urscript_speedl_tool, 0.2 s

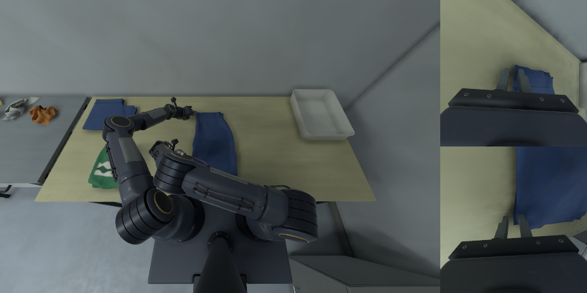R -183 790 291, 38 93 0, 93 -38 0, 22. L -179 785 675, 48 69 54, 82 -58 0, 20. Base. Head 0 62. Camera 813, 0 88 47, 100 0 0

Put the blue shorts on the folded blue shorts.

speedl(in_tool([0.004, -0.061, -0.026, 0.04, 0.01, -0.04]), a=5) # right
rq_move(203) # right
speedl(in_tool([0.024, -0.059, -0.040, 0.00, 0.00, 0.00]), a=5) # left
rq_move(209) # left
set_base([0.000, 0.000, 0.00])
set_head([0.00, 0.00])
